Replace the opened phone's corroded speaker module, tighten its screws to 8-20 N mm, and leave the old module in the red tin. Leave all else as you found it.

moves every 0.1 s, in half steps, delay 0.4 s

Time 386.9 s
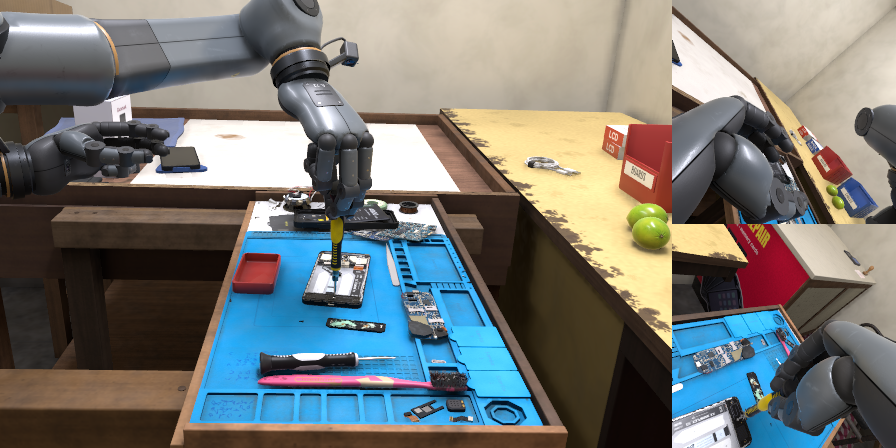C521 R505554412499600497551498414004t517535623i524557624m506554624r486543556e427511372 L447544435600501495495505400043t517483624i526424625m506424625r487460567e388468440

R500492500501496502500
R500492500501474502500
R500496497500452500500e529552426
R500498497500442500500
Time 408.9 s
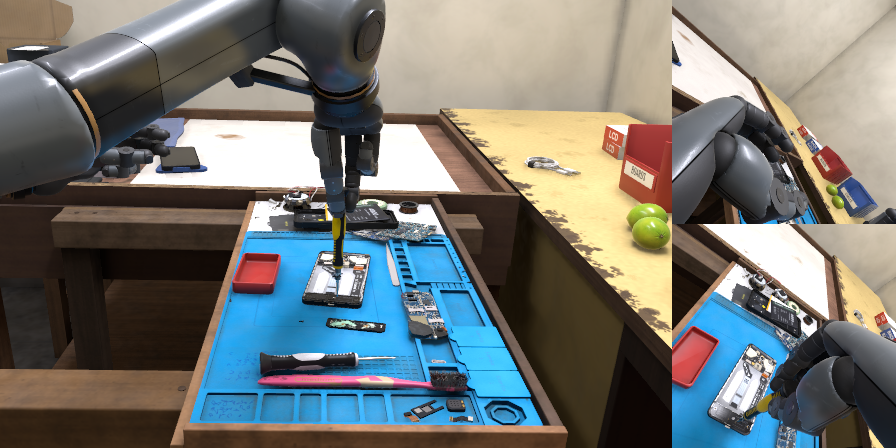C521 R505553413503600501504499600004t516535623i524557625m506554625r486543556e436520335 L447544435600501495495505400043t517483624i526424625m506424625r487460567e388468440

hold
hold
hold
hold
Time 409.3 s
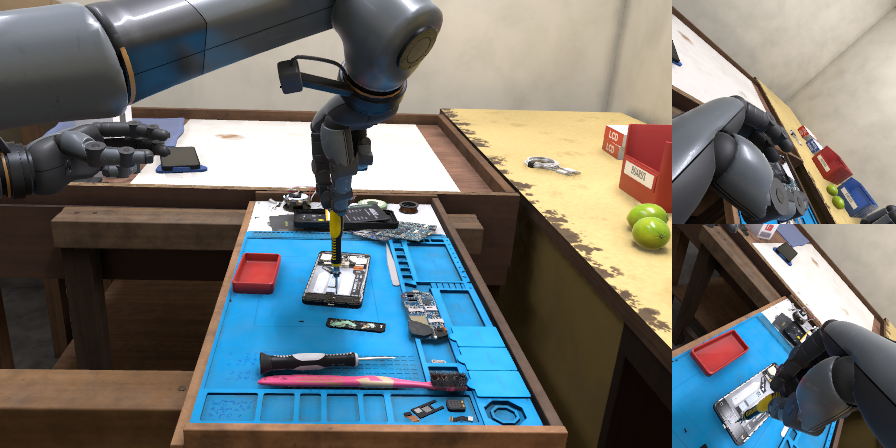C521 R504553413502600502471498596004t516535623i524557625m506554625r486543556e437512347 L447544435600501495495505400043t517483624i526424625m506424625r487460567e388468440

R503502495504502505500
R504504489510502510500
R504502492
hold
hold
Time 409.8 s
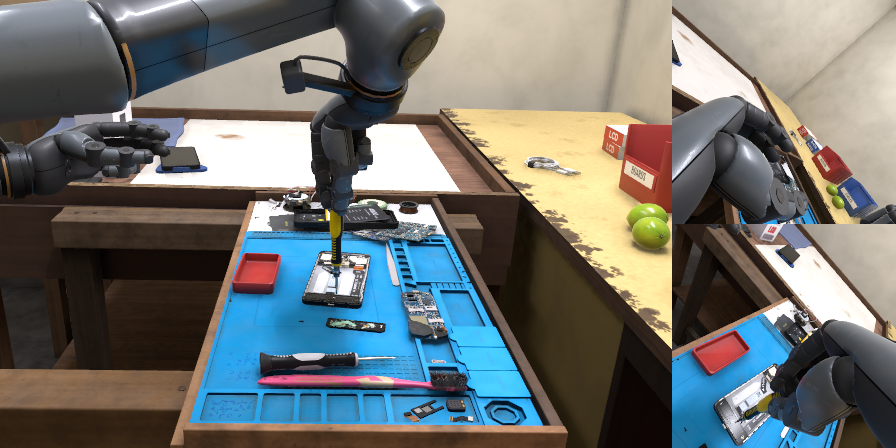C521 R504553413502600503471498596004t516535623i524557625m506554625r486543556e437511348 L447544435600501495495505400043t517483624i526424625m506424625r487460567e388468440

hold
hold
hold
R500502500
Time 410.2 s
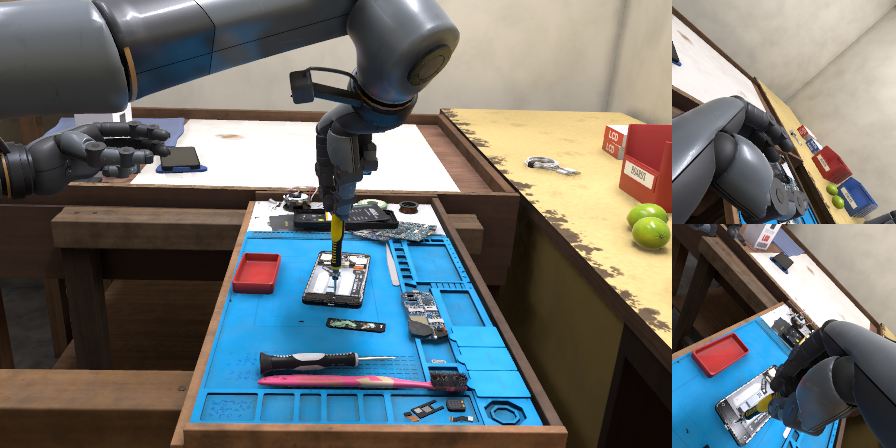C521 R505554412498600507472493596004t516535623i524557625m506554625r486543556e437510349 L447544435600501495495505400043t517483624i526424625m506424625r487460567e388468440

R500504500
R500506500
R499506498
hold
hold
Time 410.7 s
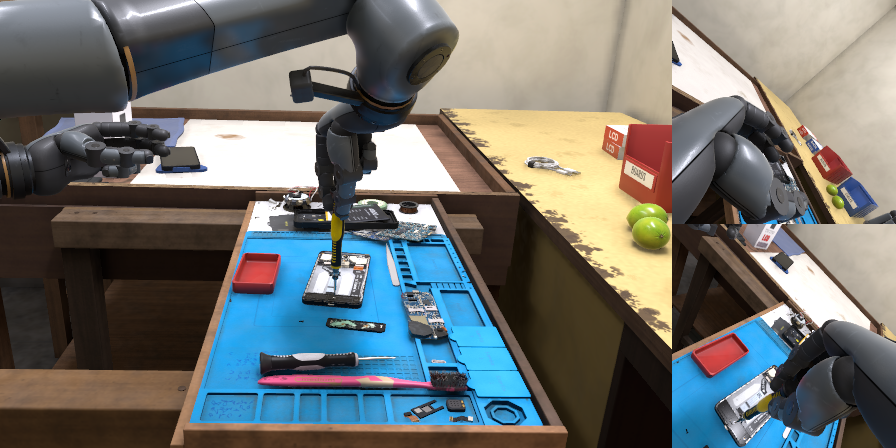C521 R505554412498600507472493596004t516535623i524557625m506554625r486543556e437510349 L447544435600501495495505400043t517483624i526424625m506424625r487460567e388468440

R500504500
hold
hold
R500498500
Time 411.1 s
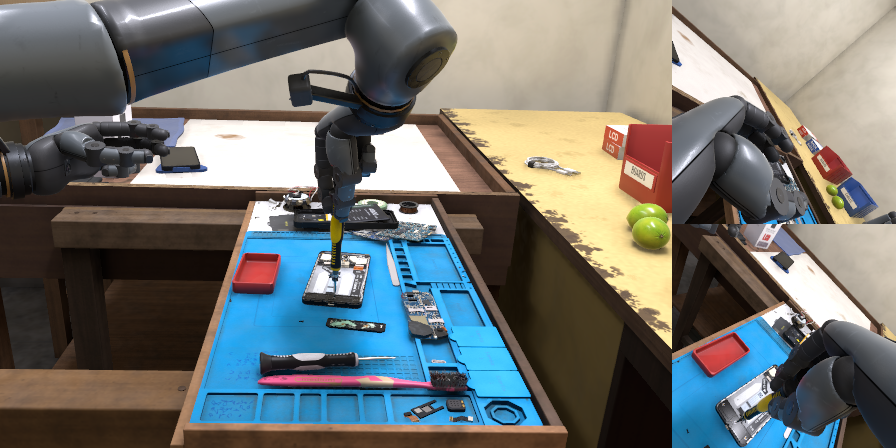C521 R505554412498600507472493596004t516535623i524557625m506554625r486543556e437511349 L447544435600501495495505400043t517483624i526424625m506424625r487460567e388468440

R500496500
R500496500
R498496501
hold
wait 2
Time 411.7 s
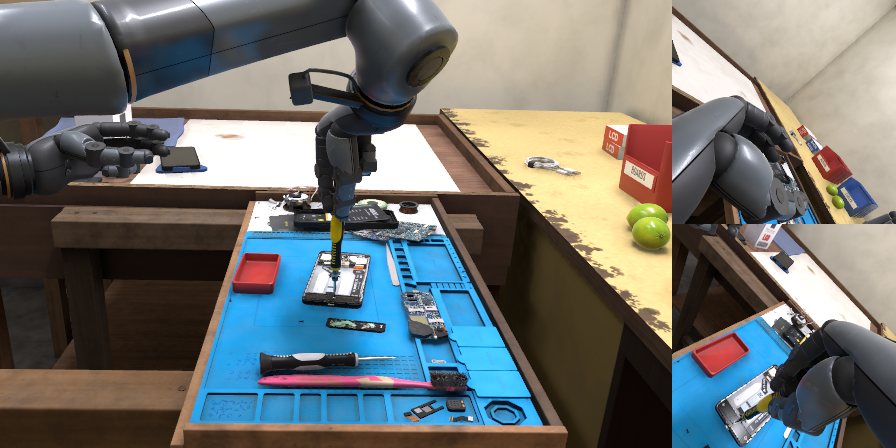C521 R505554412498600507472493596004t516535623i524557625m506554625r486543556e437511349 L447544435600501495495505400043t517483624i526424625m506424625r487460567e388468440

R500502500
hold
R500504500
R500506500
hold
